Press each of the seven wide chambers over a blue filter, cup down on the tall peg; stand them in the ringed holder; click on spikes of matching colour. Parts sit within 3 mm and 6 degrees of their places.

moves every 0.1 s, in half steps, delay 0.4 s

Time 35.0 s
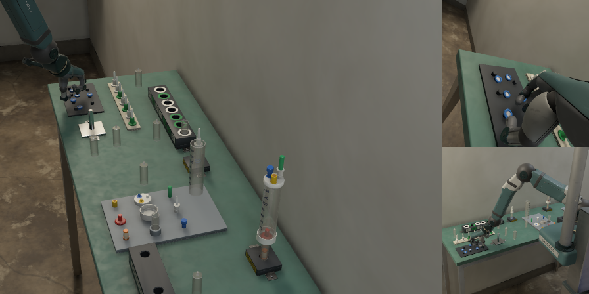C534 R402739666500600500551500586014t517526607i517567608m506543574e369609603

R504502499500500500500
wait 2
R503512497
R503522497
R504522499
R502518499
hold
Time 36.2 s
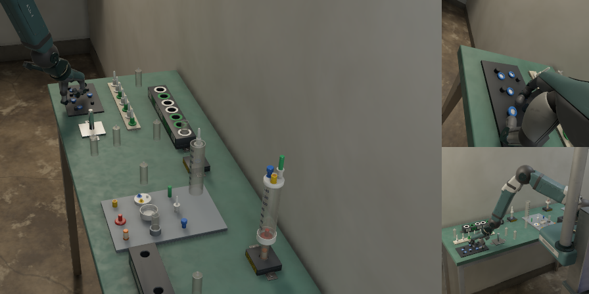C534 R402742666500600500551500586014t517526607i517567608m506543574e370612604

Ri501494500
Ri500494500
Rt500502500i500494500
Rt500502500i500497500
Rt500499499i501498498
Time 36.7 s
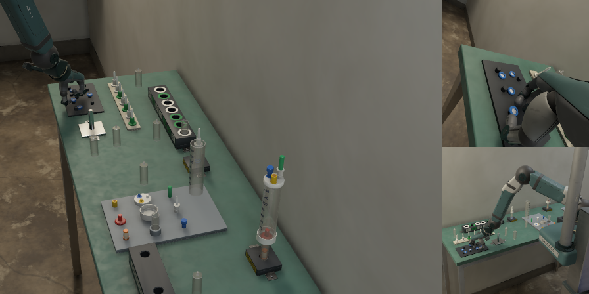C534 R402743666500600500551500586009t518530607i518564608m506543574e370612604

Rt500501498i501496497m500500498
R504496499t500502498m500500497
R503480497t500504499i500495498
R510462485500502500500t500504498i501494497m500500497
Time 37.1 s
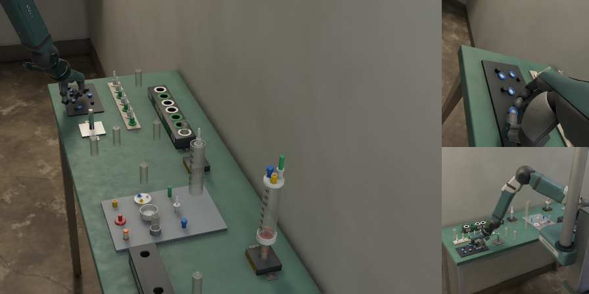C534 R402742666500600500551500586005t518531607i518559609m506543574e370612604

R523452464500506500500t500502498i501495498m500500497
R536450442500512500500i501496498m500500497
R544456428500514500500m501500497
R548466420500516500500t500501499
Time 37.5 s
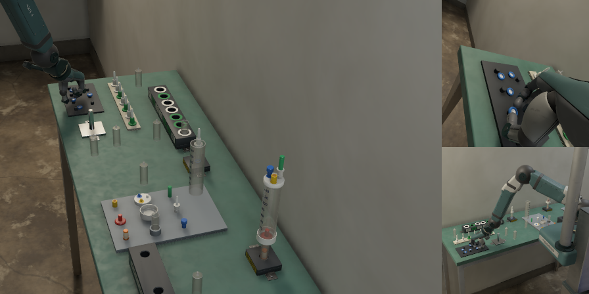C534 R402741666500600500551500586005t518531607i518559608m506543572e370611603

R553474415498518501500t500502499m500501498
R555480412498520501500i501495498m500501498
R555486412500520500500t500503498i501494498m500501498
R548494420500518500500t500504497i501494497m500500497
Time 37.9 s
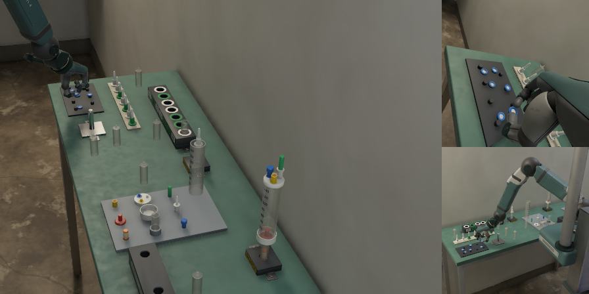C534 R407732657500600500556500583005t518532607i518559608m506544569e371601596

R541502437498514501500t500503497
R528504457498510501500t500503498i501495498m500500498
R517504479t499501498i500496498m500500501
Rm500500502
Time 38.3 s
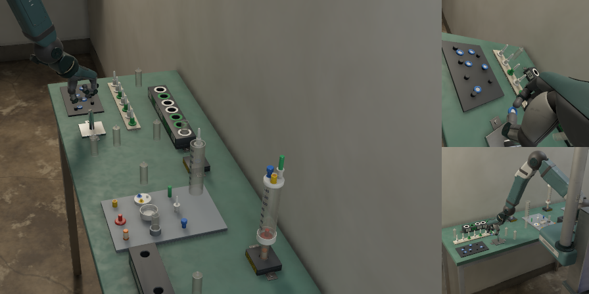C534 R417726638500600500568500574006t518532607i519559608m507545566e375594586

hold
Rm500500502
R502504501
R502508501501500498500
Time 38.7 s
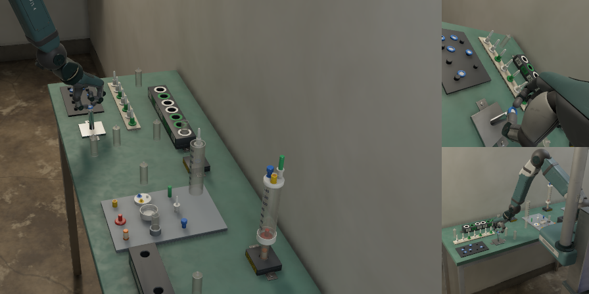C534 R423726629500600500573500568005t518532607i519559609m507545563e379593582

R502512501503500497500
R504512499
R502510499t500501500i500498499
Rt499500500i500499500
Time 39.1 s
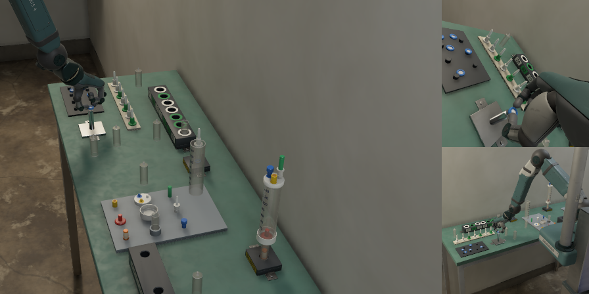C534 R423726629500600500573500568006t517531606i518559609m506544566e379594582

Rt500498500i500502500
Rt500495500i500505500
R504502499t500493500i499510499m500500502
Rt500496500i499508499m500499505
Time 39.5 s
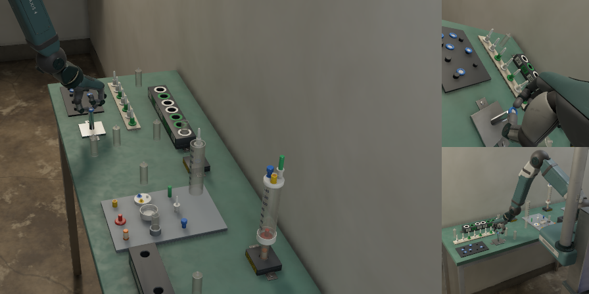C534 R423728629501600501573498568006t517531606i518559609m506544566e380595583

Rt500499500i499504500m500499505
Ri500501500m500500505
Rm500500503
Rm500500502
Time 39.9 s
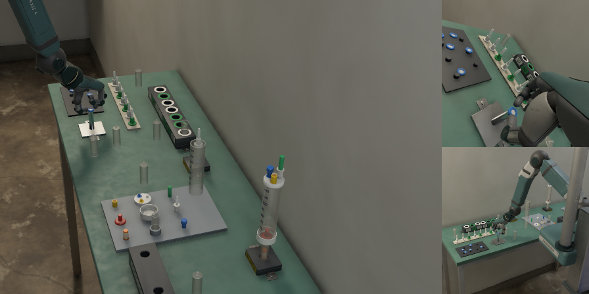C534 R423728629501600501573498568013t517527607i518564608m506544567e380595583

hold
hold
R508490492500502500500t500499500i500501500
R514478477500506500500
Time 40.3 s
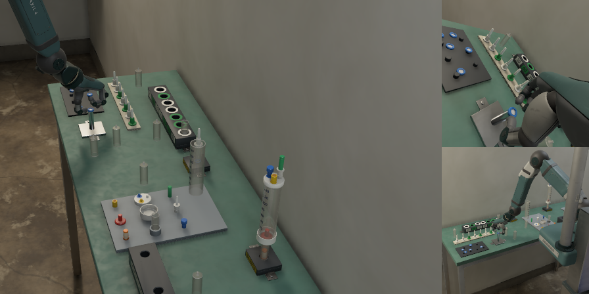C534 R423728629501600501573498568016t517526607i517568608m506543573e380595583

R527474449500512500500t500499500
R543478422500518500500
R552486405501524502500
R557490397501526502500
R557494393498526501500
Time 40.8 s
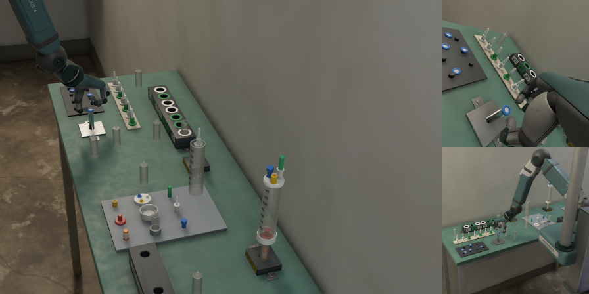C534 R425725626501600501575498566017t517525607i517569608m506543574e379593581

R560494394498526501500
R559496392498526501500
R557498393500526500500
R557500393500526500500
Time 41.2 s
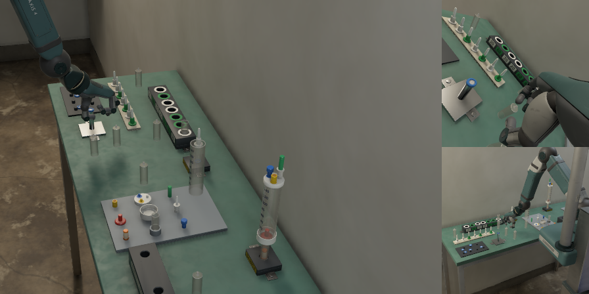C534 R434722607501600501585498553017t517525607i517569608m506543574e383589571

R557500393498526501500
R557502393498524501500
R557502391498524501500
R557502391500524500500
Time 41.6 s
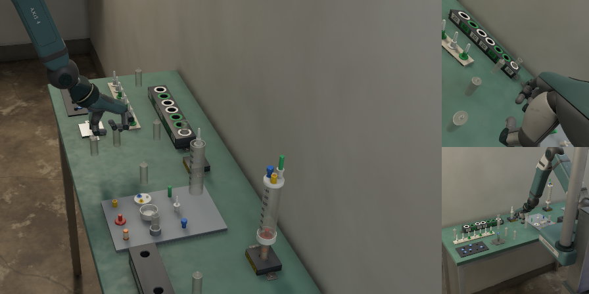C534 R446721586501600501593499535017t517525607i517569608m506543574e387588560

R557502391500524500500
R557504393500524500500
R556506393500522500500
R556504393498522501500
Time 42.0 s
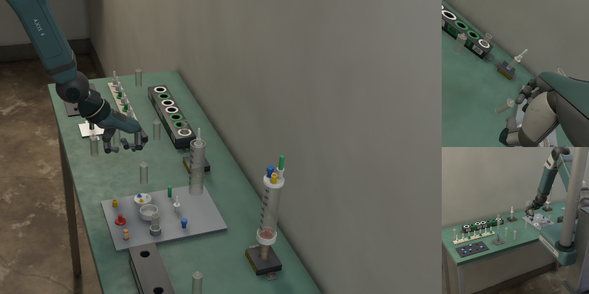C534 R455721567501600500598499521017t517525607i517569608m506543574e392589550

R556504393498520501500
R555506391500520500500
R556508393499520498500
R556508393499518498500
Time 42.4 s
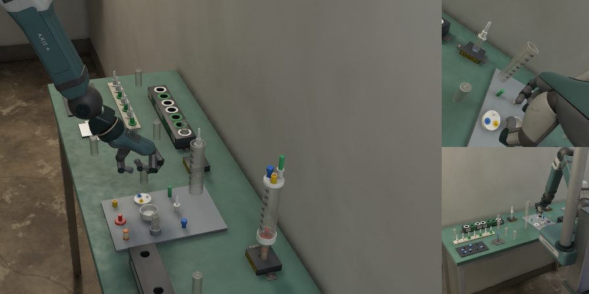C534 R468721543500600501600500501017t517525607i517569608m506543574e396592539

R556508393498516501500
R554508394498516501500
R554510396500516500500
R554510396499516498500
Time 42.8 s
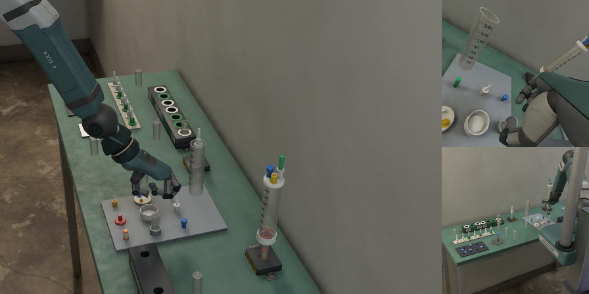C534 R479722522500600500599500487017t517525607i517569608m506543574e399598529

R554512396499514498500
R554512396500514500500
R551514401500512500500
R545514417499510498500
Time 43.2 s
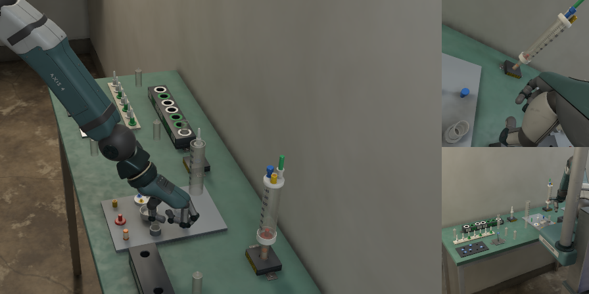C534 R490724500500600500597501476017t517525607i517569608m506543574e403606519

R534512437499508498500
R520508466
hold
R502502499
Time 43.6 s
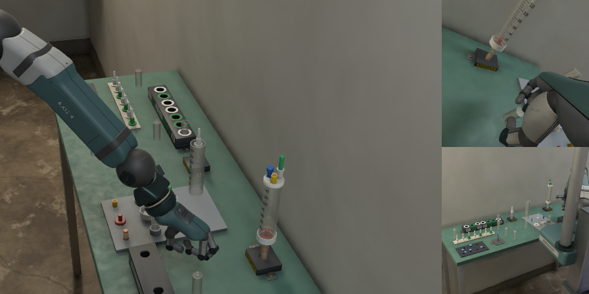C534 R500726482499600500594501467017t517525607i517569608m506543574e406619510

hold
R502504499
R504516499
R504530499
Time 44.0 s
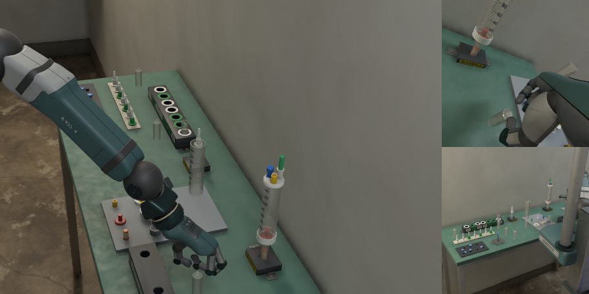C534 R504727473500600500593500464017t517525607i517569608m506543574e408627507

R504536501
R502536501
R502522501
hold
R502502501
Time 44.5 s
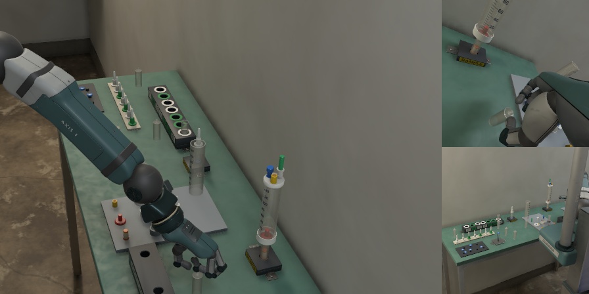C534 R504729473500600500593500464017t517525607i517569608m506543574e408629506

Rt500505500i500495500
hold
Ri500495500
Ri501495500
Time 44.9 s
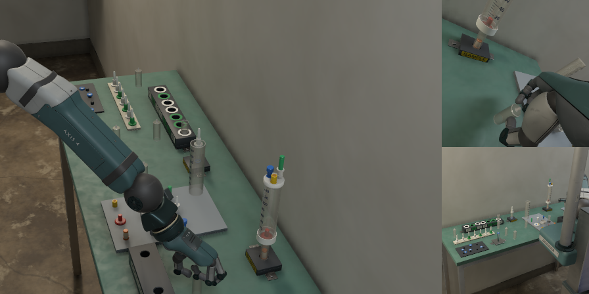C534 R505734473500600500593500464017t517525607i517569608m506543574e409633506

Rt500501500i500495500
Rt500498499i500499499
Rt500500498i500498498m500500499
Rt501503498i501497498m500500497
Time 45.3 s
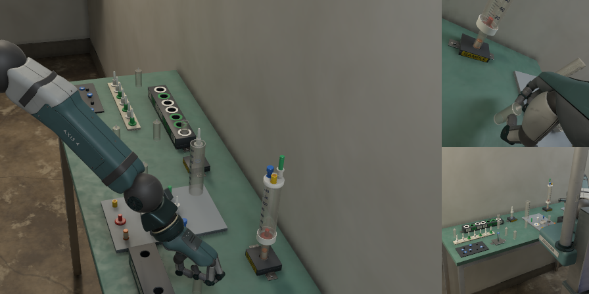C534 R505734473500600500593500464010t517529607i517564608m506543574e409633506

R502500501t501505498i501496498
R501484502t501505499i501495498m500500497
R498464509t500505499i501494498m500500497
R490446525500496500500m500500497
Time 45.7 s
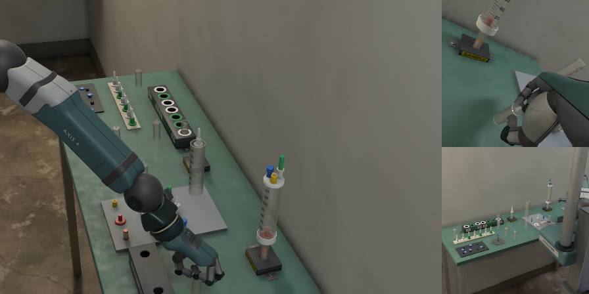C534 R505734473500600500593500464010t517528606i518562607m507543573e409633506

R478442548501494502500m500500497
R467446569501492502500m500500497
R459454586500490500500
R454462596500488500500m500500497
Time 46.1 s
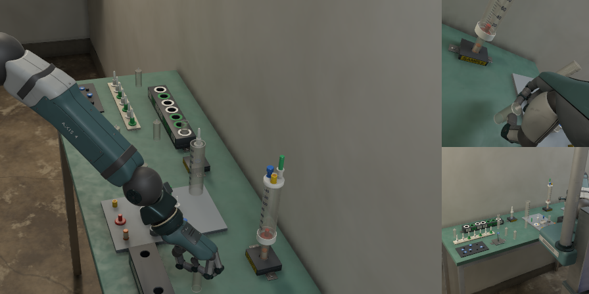C534 R504731473500600500593500464008t518530606i518562607m507544570e408629506

R453468598501486502500
R451476601501486502500
R452480603501486502500m500501499
R452484605501484502500
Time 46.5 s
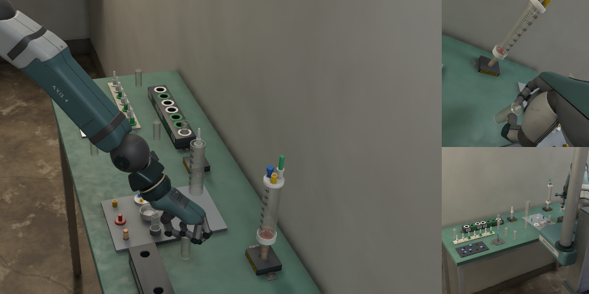C534 R496718488501600500595499470008t518531606i518562608m507544566e404612512

R452486605501484502500
R450488605501482502500
R450490605501482502500
R450492605501482502500
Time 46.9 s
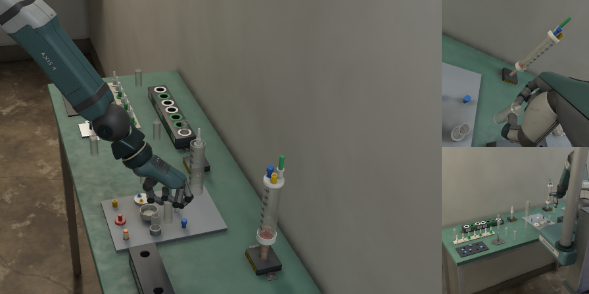C534 R487713506501600500598499479008t518531606i518562608m507544564e398598522

R452492605501480502500
R451494607500480500500
R451496607500478500500
R449498608501478502500
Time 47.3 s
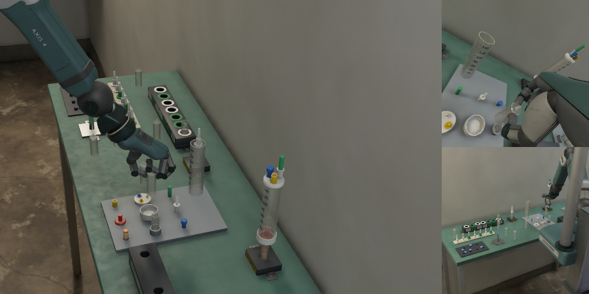C534 R475710529500600500600500493008t518531606i518562608m507545563e393589531

R451498607501478502500
R448500606501478502500
R450500605500476500500
R448502606500476500500
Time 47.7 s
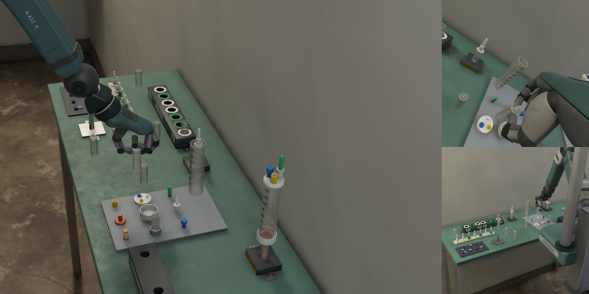C534 R464708550500600499600500508008t518531606i518562608m507545563e387584539

R449502608501476502500
R449504608501476502500
R449504608500474500500
R448506606502474499500
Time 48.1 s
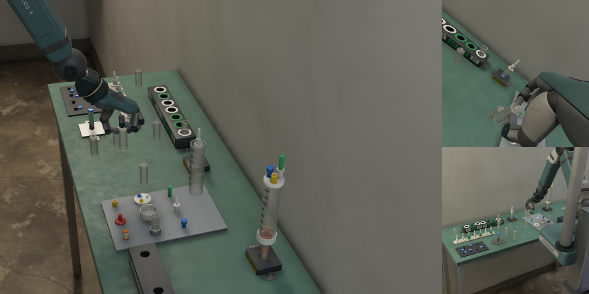C534 R454708568500600499597500522008t518531606i518562608m507545563e383581548

R448508606502474499500
R446510604501474502500
R448512606501474502500
R448514606501476502500
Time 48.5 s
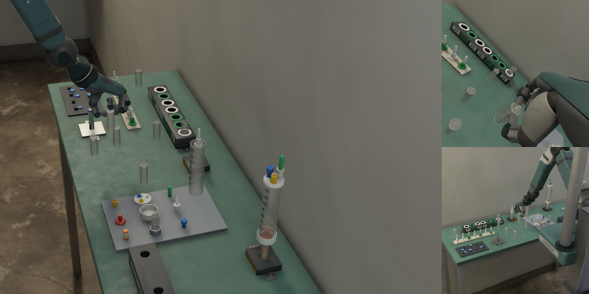C534 R442708592500600499591500542008t518531606i518562608m507545563e378580557

R449516601502476501500
R457516585502480499500
R468516563502486499500
R483510536501492502500
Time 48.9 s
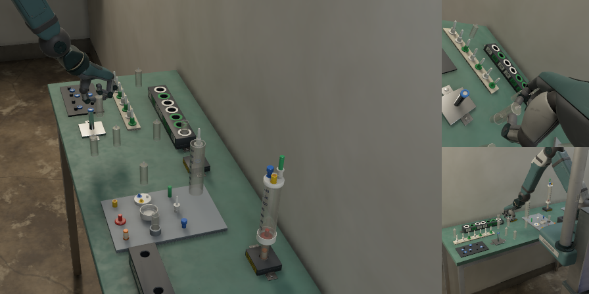C534 R432710613500600499581500558008t518531606i518562608m507545563e375581567

R494504514
hold
hold
R504508499504504501500t500505497i501492497
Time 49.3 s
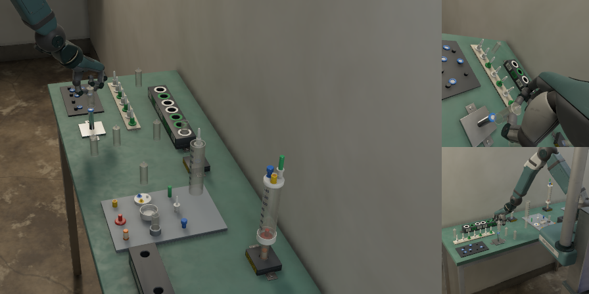C534 R424713627500600500574500567008t518531606i518562608m507545563e373584575

R505516496506506500500t500510495i502488494
R505520496504506501500t501512494i503486493
R504520499t501514493i503485492
R504524499
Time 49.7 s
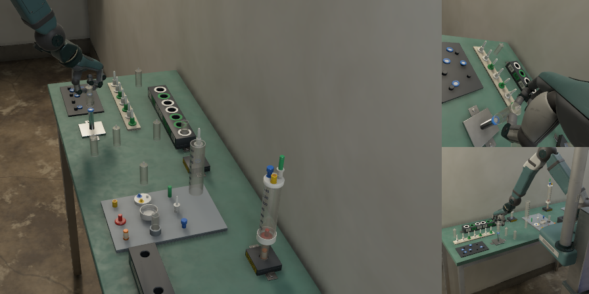C534 R423713629500600500573500568008t518531606i518562608m507545563e373585576

R504532499
R504546499
R502556499
R502552499
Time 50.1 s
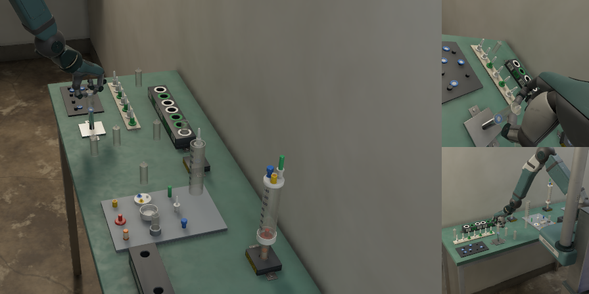C534 R423717629499600503576499566008t518531606i519562608m507545563e374587578

R502538499t501511495i502488494
R502522499t500504498i501496498
Rt500499500i500501500
Rt500496501i500503500
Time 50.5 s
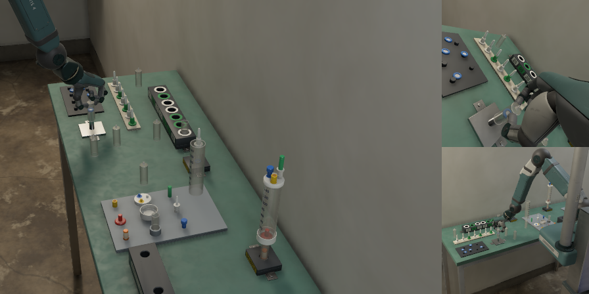C534 R423726629499600502576499566008t518531606i518562608m507545563e378593581

Rt499494501i499505500
Rt499494500i499506499m500499505
Rt499498499i499504499m500500506
Ri500501500m500500506
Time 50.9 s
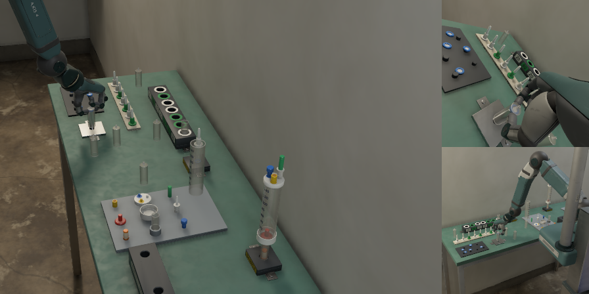C534 R423730629499600503575499566009t518530607i518563608m507545563e381596583

R502498499m500500506
R502486499496496499500t500501500m500499505
R501474502494492500500
R501478502
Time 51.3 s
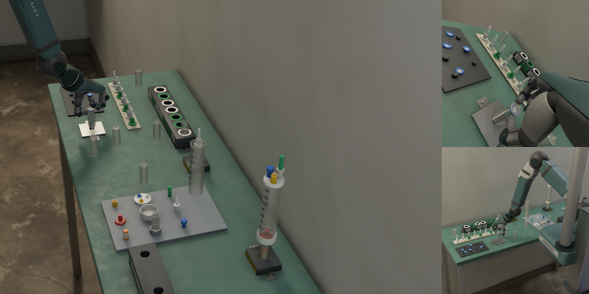C534 R423730629499600503576499566017t517524607i517569608m507544568e381596583

hold
R504502499500500500500
R504502499t500504500i500495500
hold
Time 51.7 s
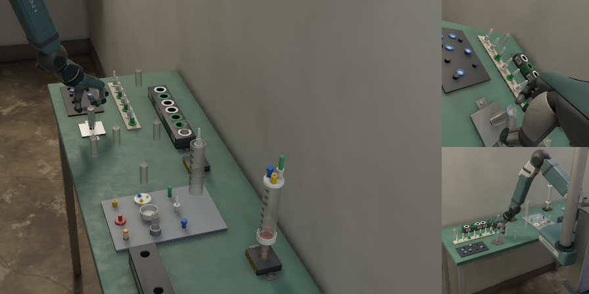C534 R423727629500600500574500568016t517525606i517568608m507543574e379594582

Rt500504500i500495500
Ri501495500
Rt501502500
Rt500502500
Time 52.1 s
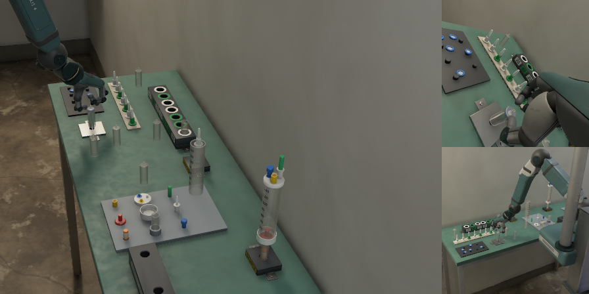C534 R423726629500600500573500568012t517527607i517566608m507543574e379593582

Rt500503500
Rt500501500
Rt500502498i500496498m500500499
Rt500502500i500499500m500500501
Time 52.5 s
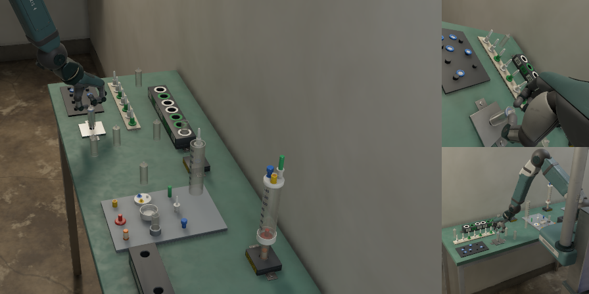C534 R423726629500600500573500568006t518531607i518560608m507543574e379593582

R502504499t500504498i500496498m500501500
R502508499t500501501i500502501m500501501
R502514499
R501518498t500499501
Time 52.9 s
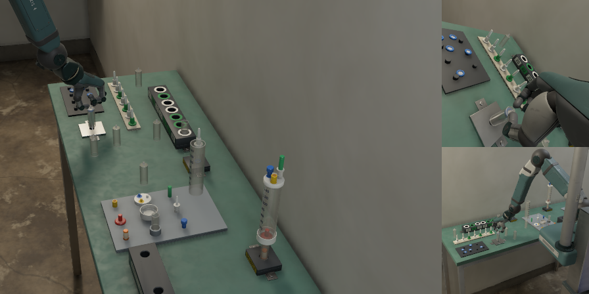C534 R423726629500600500573500568002t518533606i518558607m507543573e379593582

R501520498
R501526498
R501530498
R499530496i499502503
